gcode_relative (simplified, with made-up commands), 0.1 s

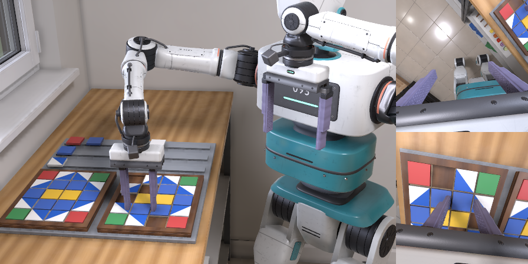R 469 -260 42, 0 -1 -100, 59 -80 1, 57. L 295 79 283, 0 0 -100, 0 -100 0, 128. Base. Camera 1230 681 787, -66 -63 -41, -68 73 -2

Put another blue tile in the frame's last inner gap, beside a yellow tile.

T1 G91 G1 X-0.5 Y-1.2 Z4.1 A0.0 B0.0 C-1.5 S57.1
